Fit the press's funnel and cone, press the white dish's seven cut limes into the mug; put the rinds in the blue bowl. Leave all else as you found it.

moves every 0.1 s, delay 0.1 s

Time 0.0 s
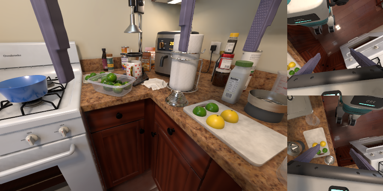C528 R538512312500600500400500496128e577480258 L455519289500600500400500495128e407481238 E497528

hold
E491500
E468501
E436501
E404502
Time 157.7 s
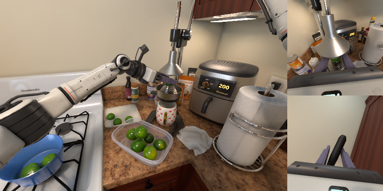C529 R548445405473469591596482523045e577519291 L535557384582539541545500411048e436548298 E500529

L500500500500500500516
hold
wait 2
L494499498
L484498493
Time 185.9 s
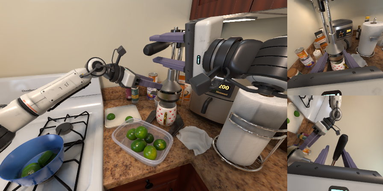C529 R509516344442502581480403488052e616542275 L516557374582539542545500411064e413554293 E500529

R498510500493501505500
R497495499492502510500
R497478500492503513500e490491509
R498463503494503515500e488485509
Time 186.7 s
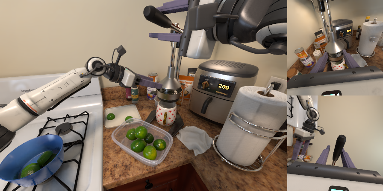C529 R508497344447498585514401507045e608536281 L516557374582539542545500411064e413554293 E500529

R507462515494503517500
R509463517495502517500
R510463519495502517500
R513465522495502518500
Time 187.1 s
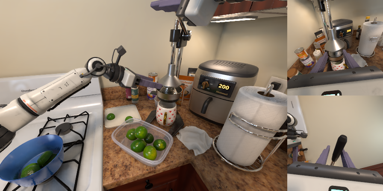C529 R511480350451493587539409514045e602531284 L516557374582539542545500411064e413554293 E500529

R514465524495502518500
R517467527496501518500
R518468529497501518500
R521470532497501518500
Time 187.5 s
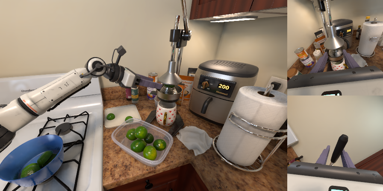C529 R517465360456487589562424520045e596528287 L516557374582539542545500411064e413554293 E500529

R523471534497501519500
R525474537497501519500
R527477540498501518500
R528481542499501518500
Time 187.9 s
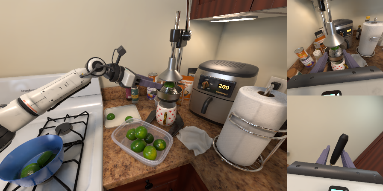C529 R527452375462481590580445522045e590526289 L515557374582539542545500411064e413554292 E500529

R529485542499501517500 L502500501
R529490542500501517500 L512502507
R529494541500501516500 L524505513
R526498535500500513500 L533507517
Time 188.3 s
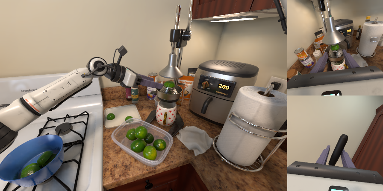C529 R540446394468474591592468523045e582523291 L518557376582539542545500411064e415554293 E500529

R520500526501500510500 L535506517
R510500513501501506500 L530505514
R503499504 L521503511500499500500
L510501506
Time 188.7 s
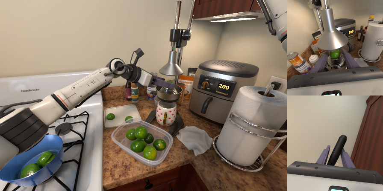C529 R548446405472469591596482523044e576519291 L533561383582539541545500411064e435552297 E500529

L503501502
L500501501
hold
L500500500500500500497
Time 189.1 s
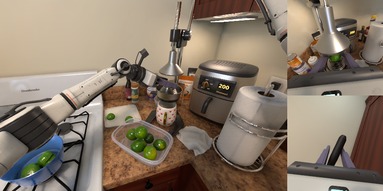C529 R548446405473469591596482523044e576519291 L535561384582539542545500411064e436552298 E500529

hold
hold
L500500500500500500497
hold
